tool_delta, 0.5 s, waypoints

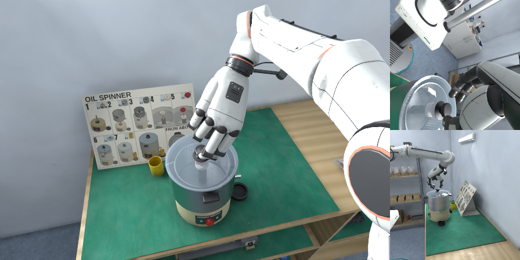R 16 461 405, -44 90 7, -14 1 -99, 43, tips 21 34 176, 33 98 178, 8 99 178, -14 58 93, -31 56 83. Base. Camera 789, -3 71 70, 100 4 0

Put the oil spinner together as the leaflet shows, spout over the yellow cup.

R500499483500500500501t500500500i500501500m500500500r500500500l500499502
